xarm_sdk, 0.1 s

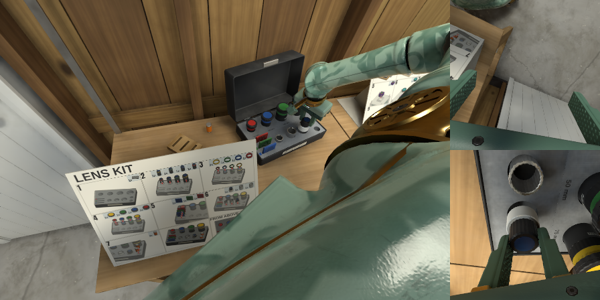R 278 -621 896, 0 -26 -97, 100 -1 0, 30. L 363 267 1127, 0 1 -100, 30 95 1, 110. Base. Head -42 55. Camera 95 -49 1444, 43 -38 -82, -67 -74 0
right.set_servo_cartesian([277.7, -620.5, 895.9, -179.9, 15.0, 89.5])
right.set_gripper_position(233)
left.set_servo_cartesian([362.6, 267.5, 1127.2, 179.7, -0.4, 162.7])
left.set_gripper_position(850)
base.move(0.0, 0.0, 0.0)
head.move(-42.0, 55.0)

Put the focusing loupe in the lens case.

right.set_servo_cartesian([278.0, -620.6, 891.5, -179.9, 15.0, 89.4])
right.set_gripper_position(0)
left.set_servo_cartesian([362.7, 267.6, 1127.1, 179.7, -0.4, 162.7])
base.move(0.1, 0.2, 0.0)
head.move(-41.9, 54.9)
